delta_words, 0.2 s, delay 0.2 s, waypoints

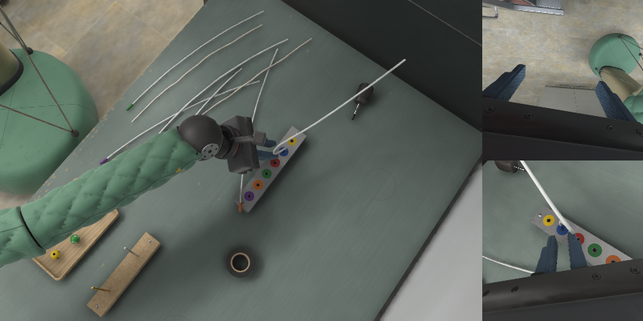R 84 1085 343, 70 70 11, 16 0 -99, 18. L -223 814 1035, 0 100 0, -71 0 -71, 110. Camera 1135, 2 96 28, 100 -2 0

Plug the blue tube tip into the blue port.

R left 11 near 2 tipaway 0 L away 1 tipaway 0
